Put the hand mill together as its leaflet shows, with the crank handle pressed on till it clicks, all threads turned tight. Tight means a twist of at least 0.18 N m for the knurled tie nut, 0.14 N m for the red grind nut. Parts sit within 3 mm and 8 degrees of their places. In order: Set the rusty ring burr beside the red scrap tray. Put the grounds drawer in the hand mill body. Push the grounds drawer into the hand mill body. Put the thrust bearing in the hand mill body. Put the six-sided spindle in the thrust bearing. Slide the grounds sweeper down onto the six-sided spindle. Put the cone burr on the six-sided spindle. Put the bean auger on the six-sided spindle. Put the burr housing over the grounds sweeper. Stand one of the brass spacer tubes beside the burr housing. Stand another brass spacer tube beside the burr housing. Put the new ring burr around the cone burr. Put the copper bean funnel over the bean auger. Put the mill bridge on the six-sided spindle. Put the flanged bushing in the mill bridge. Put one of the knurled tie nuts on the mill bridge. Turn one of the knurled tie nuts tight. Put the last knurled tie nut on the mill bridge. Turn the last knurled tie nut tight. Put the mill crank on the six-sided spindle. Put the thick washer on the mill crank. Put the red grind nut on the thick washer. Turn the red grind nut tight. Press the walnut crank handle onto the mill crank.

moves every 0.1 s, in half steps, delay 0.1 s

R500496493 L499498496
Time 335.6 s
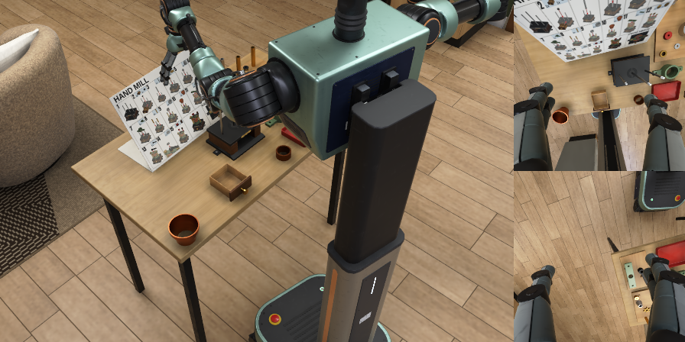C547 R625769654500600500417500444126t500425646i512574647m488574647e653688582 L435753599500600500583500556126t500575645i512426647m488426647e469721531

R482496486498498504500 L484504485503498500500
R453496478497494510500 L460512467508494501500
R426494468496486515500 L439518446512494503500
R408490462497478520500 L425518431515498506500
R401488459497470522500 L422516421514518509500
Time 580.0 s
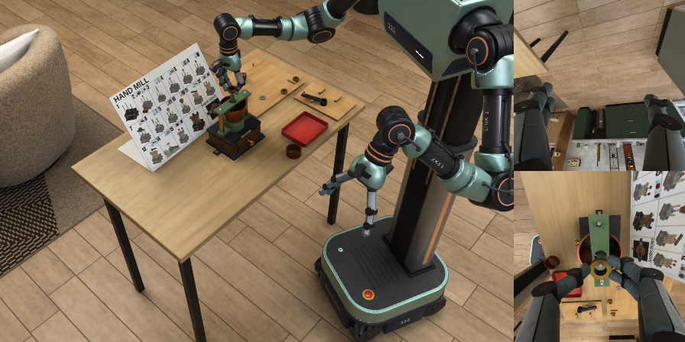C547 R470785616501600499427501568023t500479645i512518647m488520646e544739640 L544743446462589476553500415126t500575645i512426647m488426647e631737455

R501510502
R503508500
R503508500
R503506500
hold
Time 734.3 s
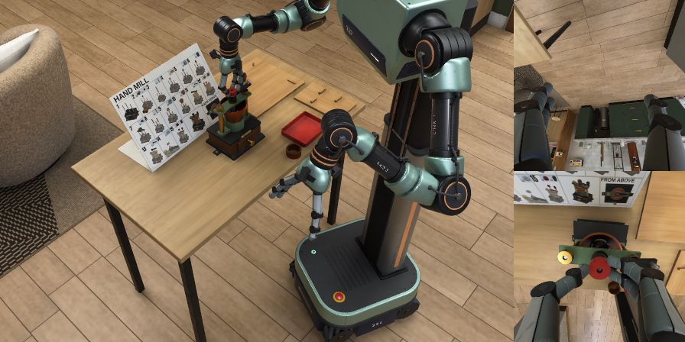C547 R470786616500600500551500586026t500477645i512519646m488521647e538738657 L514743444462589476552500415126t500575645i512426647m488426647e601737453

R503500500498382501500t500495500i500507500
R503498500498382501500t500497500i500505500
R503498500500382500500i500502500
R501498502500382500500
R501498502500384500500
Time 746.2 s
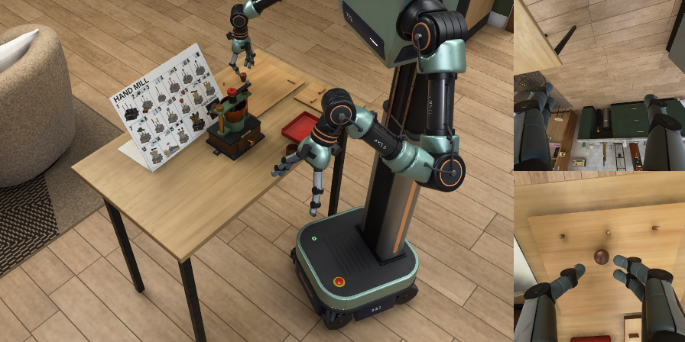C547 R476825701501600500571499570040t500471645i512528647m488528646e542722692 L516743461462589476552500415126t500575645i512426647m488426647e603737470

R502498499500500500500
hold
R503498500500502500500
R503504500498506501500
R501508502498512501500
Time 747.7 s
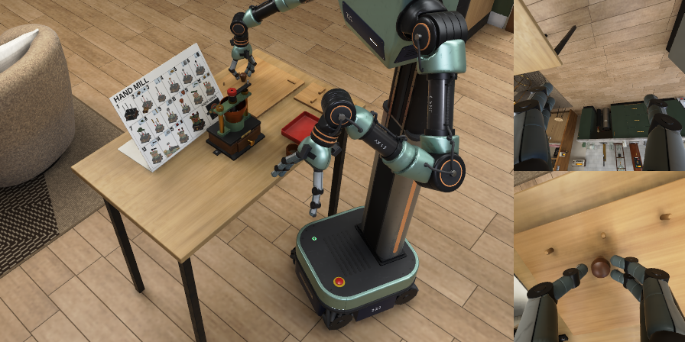C547 R476834702500600499583500556031t500475645i512523647m488523646e539729685 L516743461462589476552500415126t500575645i512426647m488426647e603737470

Rt500504500i500495500
Rt500504500i500495500m500495500
Rt500501500i500495500m500495500
Rt500499500i500500499m500495500
Rt500508498i500494498m500496499
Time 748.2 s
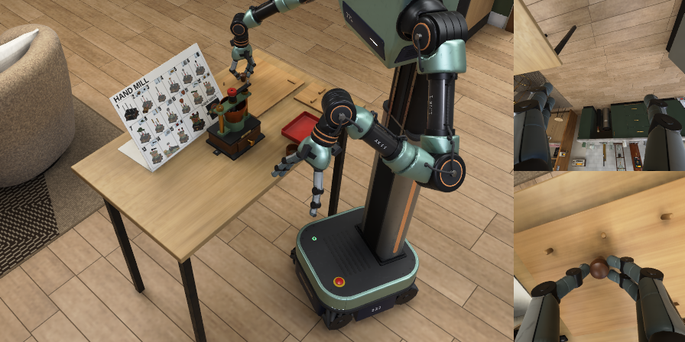C547 R476834702500600499583500556023t500478646i512518647m488518647e539729685 L516743461462589476552500415126t500575645i512426647m488426647e603737470

Rt500517494i500489496m500491496
Rt500518493m500491496
R503496500t500515494
R503486500t500515494i500488496m500489496
R503476500i500487496
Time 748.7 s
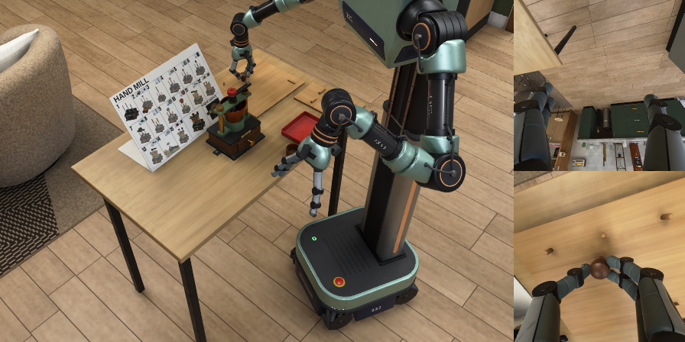C547 R476834702500600499583500556020t500480645i512518646m488517646e539729685 L516743461462589476552500415126t500575645i512426647m488426647e603737470

R502472499t500516494m500488496
R502474499
R502484499i500486495
Rt500517493m500488495
Rm500487495
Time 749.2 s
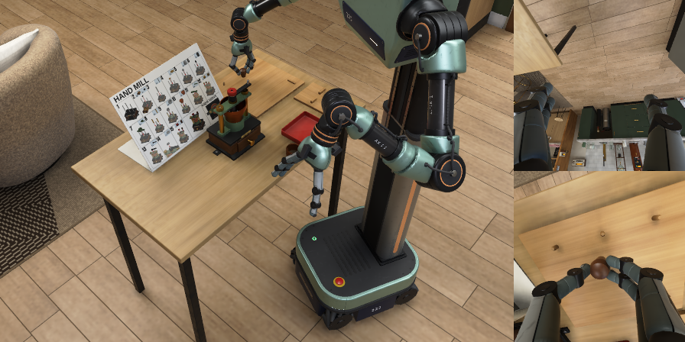C547 R476829702500600500583500556020t500480645i512517646m488517646e541725689 L516743461462589476552500415126t500575645i512426647m488426647e603737470

Rt500518493
Ri500485495
R503496500t500519492
R503492498500496500500i500484494m500486495
R503484490500486500500t500520492
R503476480500476500500
R503470470498468501500t500520491m500485494
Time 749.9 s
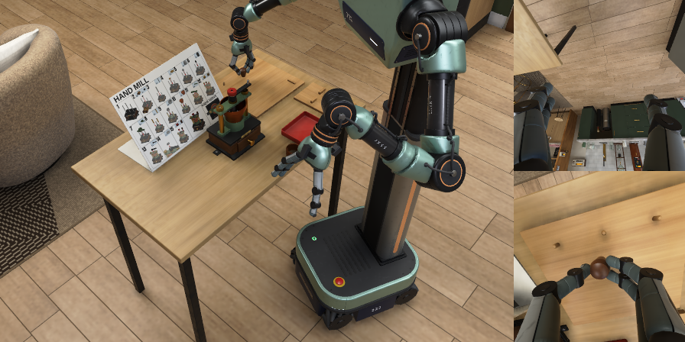C547 R476827701500600500580500559019t500480645i512517646m488517646e541724690 L516743461462589476552500415126t500575645i512426647m488426647e603737470

R503466465498464501500i500483494
R505466461500462500500
R504464459500462500500
R503464458498462501500
R503466458498464501500
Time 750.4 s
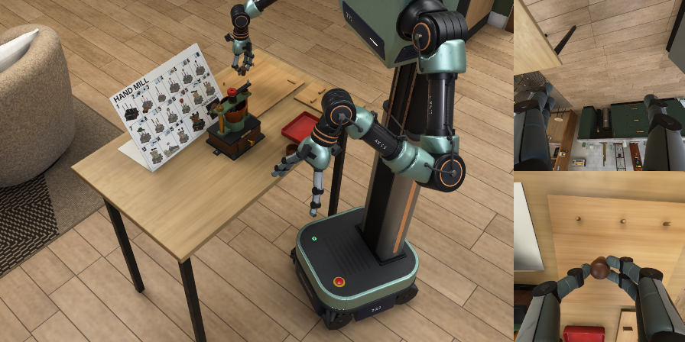C547 R477819692500600499557501582019t500481645i512517646m488517646e544718696 L516743461462589476552500415126t500575645i512426647m488426647e603737470

R505466456500462500500
R505464456500462500500
R505464456498462501500
R505466456497464500500
R503466455499464498500
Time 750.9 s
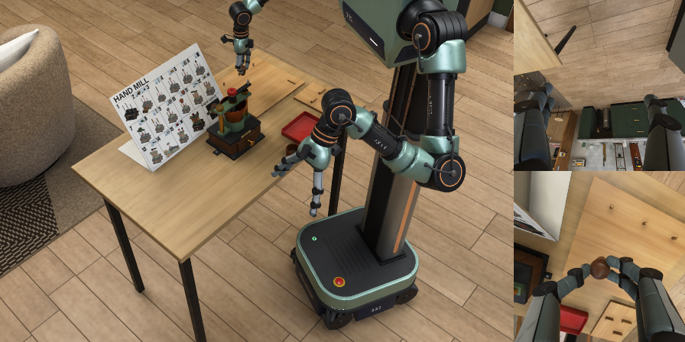C547 R477810680499600499525501597019t500481645i512517646m488517646e544711700 L516743461462589476552500415126t500575645i512426647m488426647e603737470

R503464455500464500500
R502464453498462501500
R503466455498462501500
R503466455499462498500
R503466455499464498500
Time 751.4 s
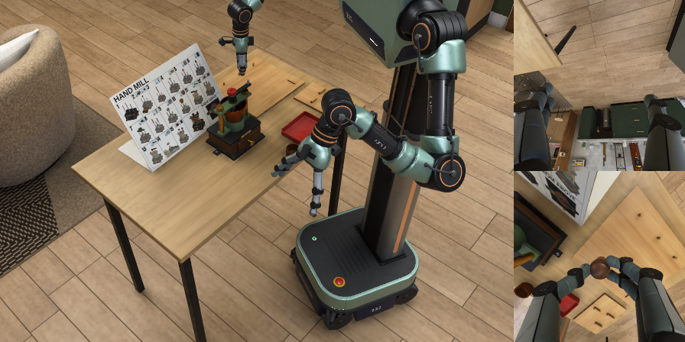C547 R478802669500600498494502600019t500481645i512517646m488517646e541707702 L516743461462589476552500415126t500575645i512426647m488426647e603737470

R504466452497464500500
R504464452498462501500
R505464454497462500500
R508462454497464500500
R508460454497464500500
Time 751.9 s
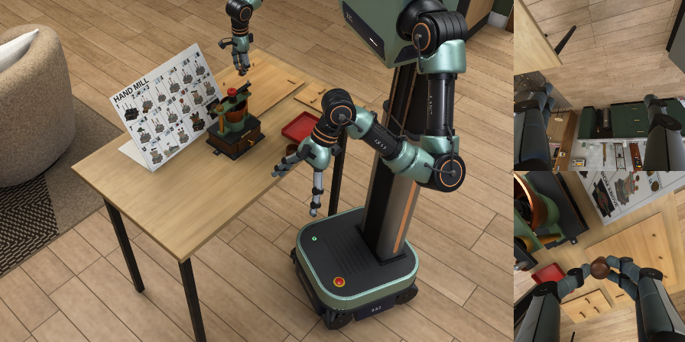C547 R478792656501600497457503590019t500481645i512517646m488517646e540708700 L516743461462589476552500415126t500575645i512426647m488426647e603737470

R510460457499462498500
R510460460499462498500
R511460459500462500500
R511460462500462500500
R512462463497462500500
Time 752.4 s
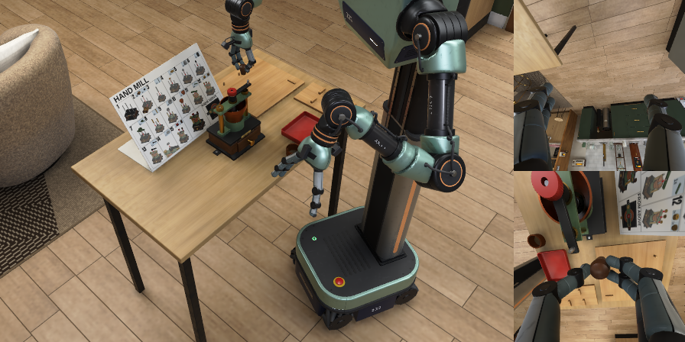C547 R480782644502600496429504570019t500481645i512517646m488517646e538713698 L516743461462589476552500415126t500575645i512426647m488426647e603737470

R512464466497464500500
R510468467499464498500
R508472471500464500500
R509478476500466500500
R507484482500470500500 L503498500
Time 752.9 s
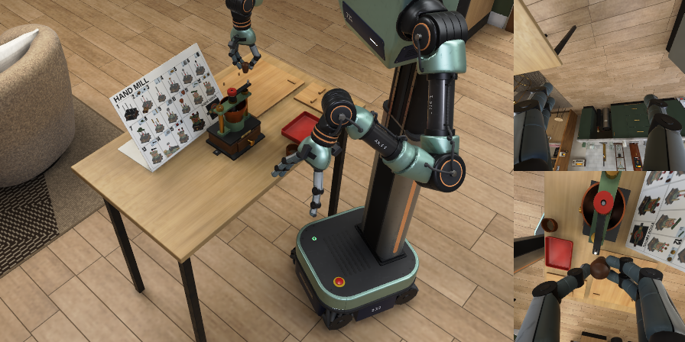C547 R482774636504600496411505545019t500481645i512517646m488517646e537721692 L516743461462589476552500415126t500575645i512426647m488426647e603737470

R504492489500476500500
R504496495500482500500
R503500498500488500500
hold
hold
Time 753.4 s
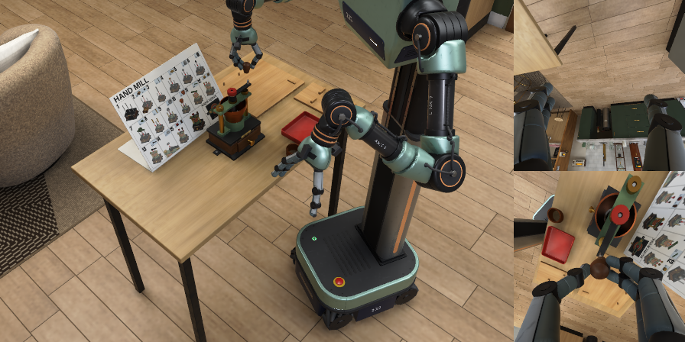C547 R483772632505600497403505522019t500481645i512517646m488517646e538726687 L516743461462589476552500415126t500575645i512426647m488426647e603737470

R503498500
hold
R504506502500500497500
R504522502501500494500
R504530502501500494500
R505528504502500496500
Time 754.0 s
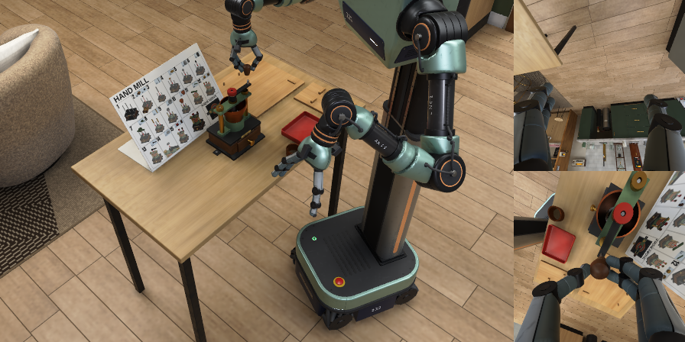C547 R483774632507600498403507522019t500481645i512517646m488517646e538729685 L516743461462589476552500415126t500575645i512426647m488426647e603737470

R505522504503500498500
R504514502
R503508500
R501506502
R501506502
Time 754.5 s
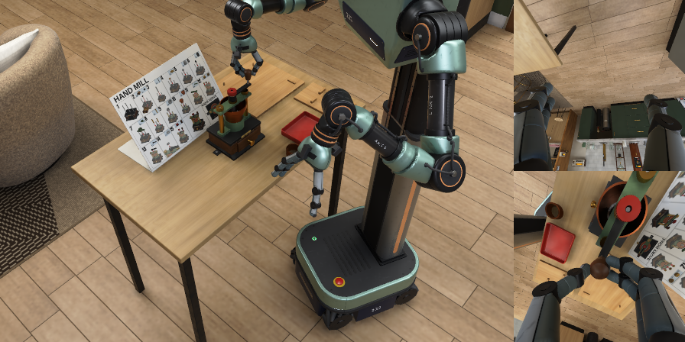C547 R484780632509600499403509522019t500481645i512517646m488517646e541734681 L516743461462589476552500415126t500575645i512426647m488426647e603737470

R502508499
R502506499
hold
hold
R501504502t500524489i500480492m500482493
R501510502t500530484i500475489m500477490
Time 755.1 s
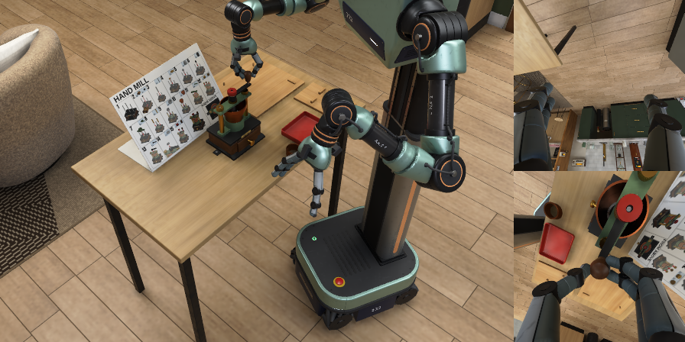C547 R484781632509600499403509522019t500481645i512517646m488516646e542735680 L516743461462589476552500415126t500575645i512426647m488426647e603737470

R503514500t500531483i500474488m500476489
R503512500
R503510500
R503508500
R503508500
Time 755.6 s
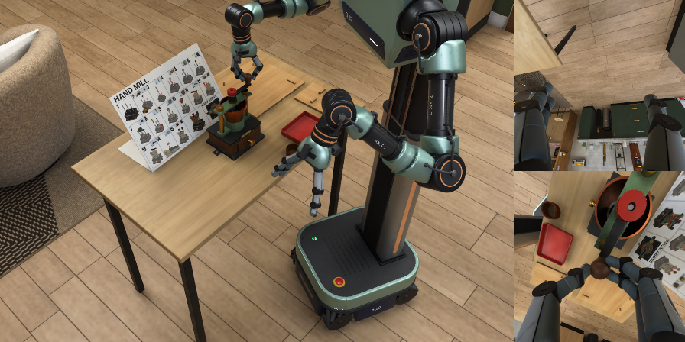C547 R484784632509600499403509522018t500481644i512517646m488516646e543736678 L516743461462589476552500415126t500575645i512426647m488426647e603737470

R502510499
R500514500
R500516500
hold
hold
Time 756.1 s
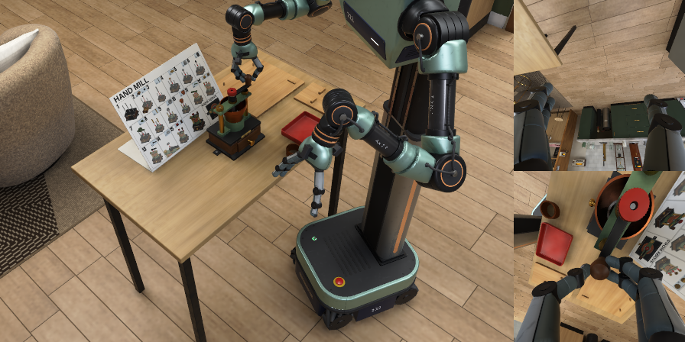C547 R484785632509600499403509522018t500481644i512517646m488516646e544737677 L516743461462589476552500415126t500575645i512426647m488426647e602737470

hold
R500504500
R500494500
R500486500
R500480500
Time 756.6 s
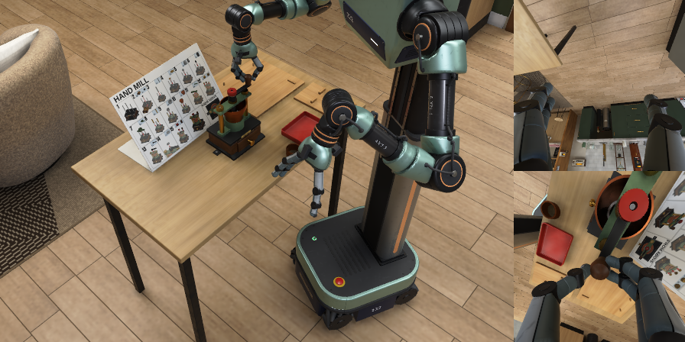C547 R484785632509600499403509522018t500481644i512517646m488516646e544737678 L516743461462589476552500415126t500575645i512426647m488426647e602737470

R503482500
R504484502
R504486502
R504486502
R504486502
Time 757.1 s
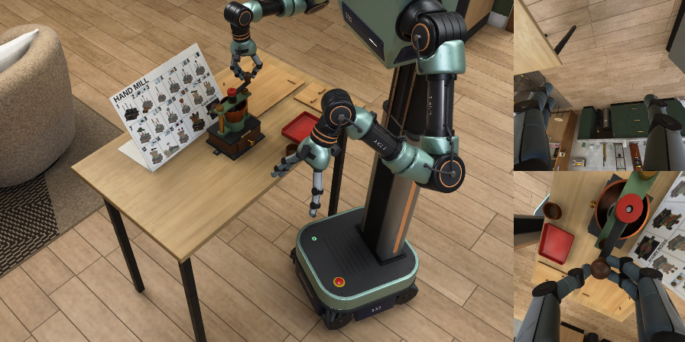C547 R484782632510600499403510522018t500482644i512518647m488517646e542735679 L515743461462589476552500415126t500575645i512426647m488426647e603737470

hold
hold
R500498503498494501500t500525488i500477489m500479491
R495506506498488501500t500520492i500481492m500483493
R490504507500484500500t500517494i500484494m500486495
R490502507500482500500t500515494i500485494m500488495
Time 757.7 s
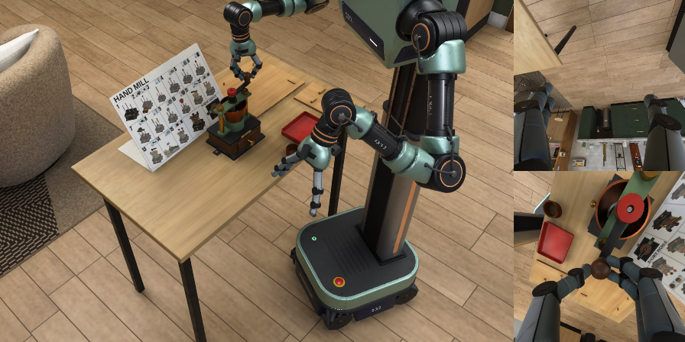C547 R483783633509600499402509518018t500482644i512518647m488517646e542735679 L516743461462589476552500415126t500575645i512426647m488426647e603737470

Rt500514495i500487495m500489496
R500500500500500500500t500513495i500488495m500490496
R508498497501510502500t500512496m500491497
R512498493500516503500t500511496i500489496
R514498492498516501500i500490496
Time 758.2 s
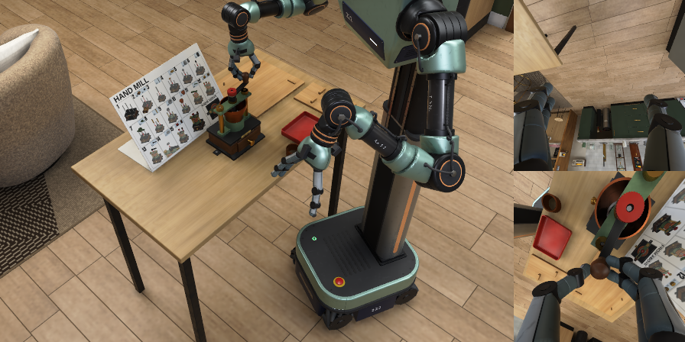C547 R482783633510600500401510513019t500480645i512517647m488517646e542736678 L516743461462589476552500415126t500575645i512426647m488426647e603737470

R512498493500516500500m500492497
R510496493500514500500
R508498494500512500500t500511496
hold
Rt500510497
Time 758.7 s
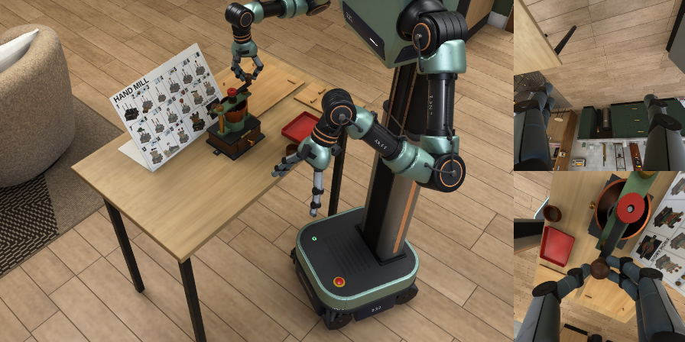C547 R484783632509600498404509526020t500480645i512517647m488517646e543736678 L516743461462589476552500415126t500575645i512426647m488426647e603737470

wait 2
Rt500505498i500495498m500496499
Rt500501500i500501500m500500501
Rt500499500i500502500m500502500
Rt500498500i500503500m500503500
Rt500496500i500503500m500504500
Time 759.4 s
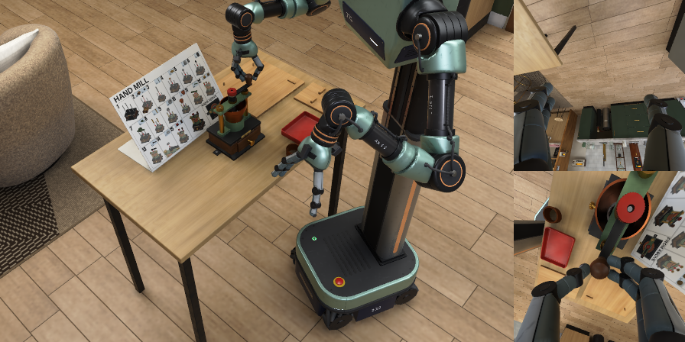C547 R484783631509600498404509527023t500478646i512519647m488519647e543736678 L516743461462589476552500415126t500575645i512426647m488426647e603737470

Ri500504500m500503500
Rm500503500
Ri500503500m500503500
hold
hold
R503492500
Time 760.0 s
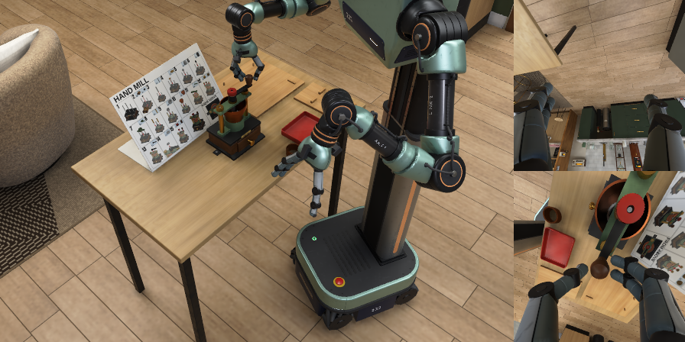C547 R484783631509600498404509527032t500475646i512524647m488524647e543736678 L516743461462589476552500415126t500575645i512426647m488426647e603737470

R503480500
R501462502
R501444502
R503440500500508500500t500492500i500508500m500508500
R502446499500520500500t500486500i500513500m500514500
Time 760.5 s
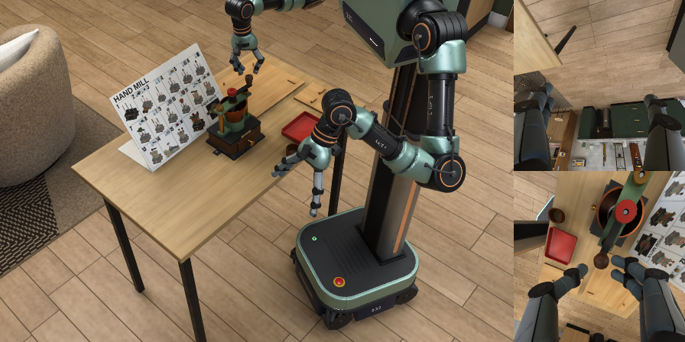C547 R485776631509600498404509527032t500475646i512525647m488524647e540732682 L516743461462589476552500415126t500575645i512426647m488426647e603737470

R500444500500524500500
R498426501500518500500
R500440503499502498500
R502486503499484498500
R504524502500478500500i500501500
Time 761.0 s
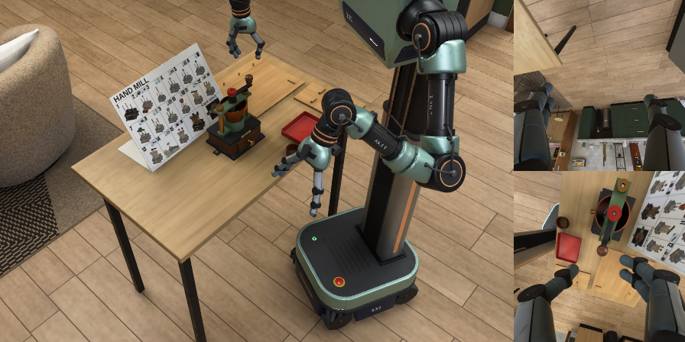C547 R484760631509600497408509538059t500461646i512537647m488538647e531720690 L516743461462589476552500415126t500575645i512426647m488426647e603737470

R507538500500484500500
R506532498500490500500
R503516500
hold
hold
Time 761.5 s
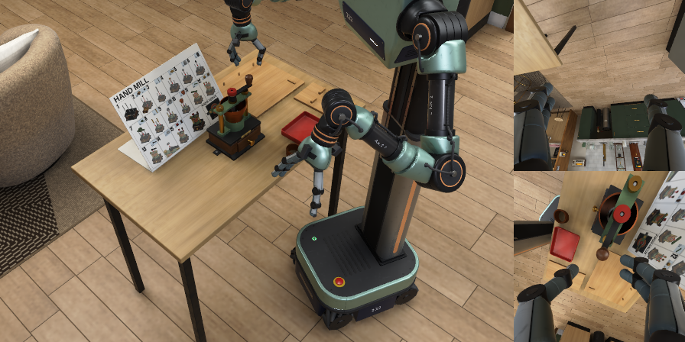C547 R484767631509600498404509527059t500461646i512538647m488538647e535727686 L516743461462589476552500415126t500575645i512426647m488426647e603737470

hold
hold
hold
hold
hold
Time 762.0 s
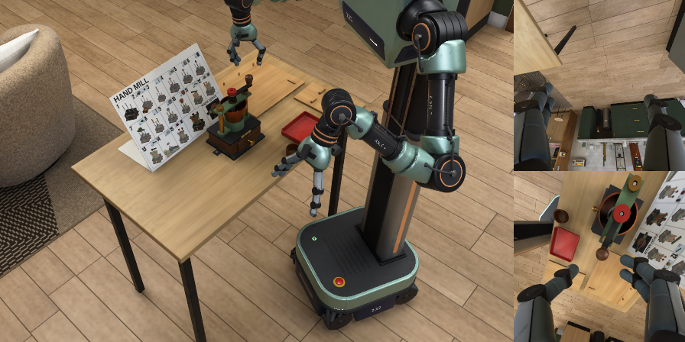C547 R484767631509600498404509527059t500461646i512538647m488538647e535727686 L516743461462589476552500415126t500575645i512426647m488426647e603737470

R503498500
hold
hold
hold
hold
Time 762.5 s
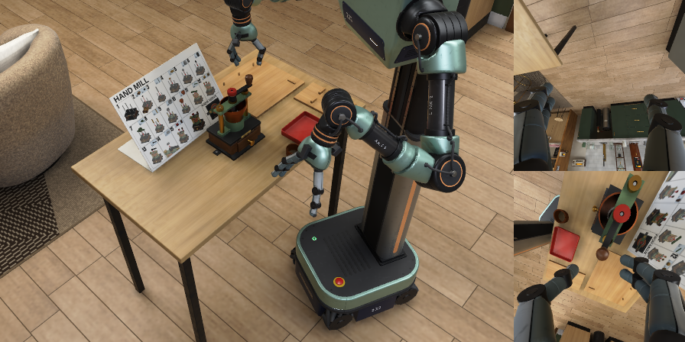C547 R484767631509600498404509527059t500461646i512538647m488538647e535727686 L516743461462589476552500415126t500575645i512426647m488426647e603737470

done
